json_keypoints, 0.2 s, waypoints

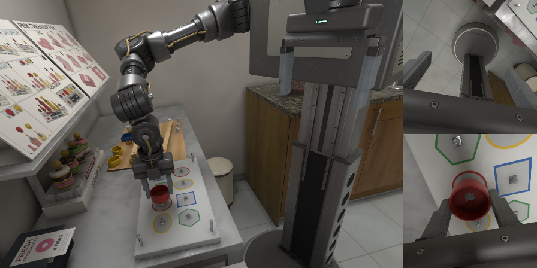R 497 -204 73, 0 0 -100, -89 46 0, 56. L 321 138 396, 0 0 -100, 0 -100 0, 110. Base. Camera 681 302 506, -52 -73 -44, -79 61 -8
{"right": {"points": [497.4, -204.6, 192.8, 531.0, -222.2, 72.7, 463.5, -186.8, 72.9]}, "left": {"points": [321.5, 138.4, 515.8, 321.5, 73.5, 395.7, 321.4, 203.5, 395.8]}, "base": [0.0, 0.0, 0.000]}

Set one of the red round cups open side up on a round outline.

{"right": {"points": [497.2, -204.9, 167.7, 529.7, -221.0, 47.7, 464.9, -187.9, 47.7]}, "left": {"points": [321.5, 137.9, 515.9, 321.5, 73.0, 395.8, 321.4, 203.0, 395.9]}, "base": [-0.1, 0.0, 0.000]}
